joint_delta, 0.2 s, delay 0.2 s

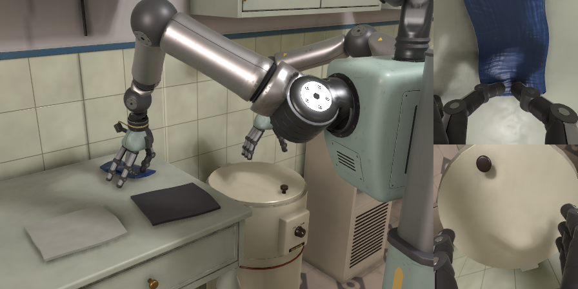R joints 107 -7 -128 60 -62 33 70, 623 20 851, 0 0 -100, 0 100 0, 126, tips 0 -75 145, 23 74 147, 0 74 147, -23 74 147. L joints -42 134 10 95 -39 21 -112, 564 482 871, 17 1 -99, 46 -89 7, 6, tips 0 15 143, 23 -92 138, 0 -8 143, -23 -90 139. Torso joints 649. Camera -634 701 1393, 87 -34 -34, -37 -93 0

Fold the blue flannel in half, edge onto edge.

R500500500499500500500500 L499500500500500500500494t500493499i500511506m500505500r500500500
